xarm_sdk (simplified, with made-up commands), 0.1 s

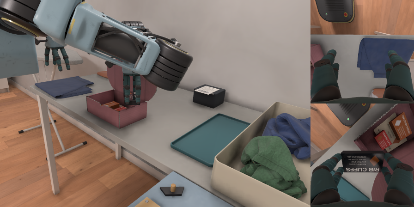R 419 -114 129, -1 -1 -100, 61 79 -1, 94, tips 19 -54 131, 19 56 131, -19 56 131, -19 -54 132. L 359 330 166, 1 1 -100, 0 100 1, 112, tips 19 66 131, 19 -67 131, -19 -67 131, -19 66 131. Base. Camera -97 -676 404, 70 60 -38, 67 -74 5
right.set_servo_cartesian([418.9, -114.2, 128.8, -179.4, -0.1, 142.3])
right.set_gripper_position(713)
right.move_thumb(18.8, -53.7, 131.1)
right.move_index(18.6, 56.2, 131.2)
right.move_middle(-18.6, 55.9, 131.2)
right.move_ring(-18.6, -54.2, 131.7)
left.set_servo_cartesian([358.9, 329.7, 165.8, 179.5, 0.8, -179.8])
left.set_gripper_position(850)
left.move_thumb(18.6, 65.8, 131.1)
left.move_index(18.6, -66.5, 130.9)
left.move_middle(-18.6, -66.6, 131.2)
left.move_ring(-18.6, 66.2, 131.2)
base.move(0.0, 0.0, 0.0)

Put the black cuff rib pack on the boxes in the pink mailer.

right.set_servo_cartesian([425.6, -27.9, 130.2, -180.0, -0.4, 169.8])
right.set_gripper_position(599)
right.move_thumb(18.8, -44.1, 132.2)
right.move_index(18.6, 40.7, 133.1)
right.move_middle(-18.6, 40.7, 133.0)
right.move_ring(-18.6, -41.5, 133.5)
left.set_servo_cartesian([358.9, 330.0, 165.6, 179.6, 0.8, -179.8])
left.move_thumb(18.6, 65.7, 130.9)
left.move_index(18.6, -66.4, 131.0)
left.move_middle(-18.6, -66.5, 131.3)
left.move_ring(-18.6, 66.5, 131.2)
base.move(0.1, -0.1, 0.0)
